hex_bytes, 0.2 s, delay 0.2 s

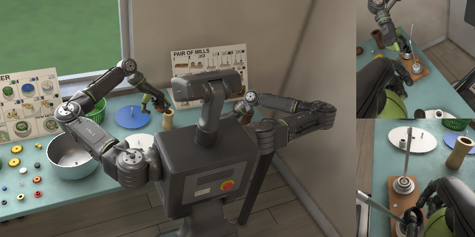R 264 1012 1001, -7 90 -42, -99 1 17, 16, tips 17 25 107, 17 67 108, 6 45 62, -10 43 56, -22 42 51. L -38 860 962, 7 90 -42, -98 -1 -19, 26, tips 17 -19 106, 16 -75 108, 6 -44 74, -10 -40 66, -21 -39 59. Base. Camera 1079, 4 67 74, 100 -6 0

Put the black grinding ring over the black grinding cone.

7FF7F9808800800800FCF800800800800800800800800800800800800800800800800800800800800800BBF800800800800800800800800800800800800800800800800800800
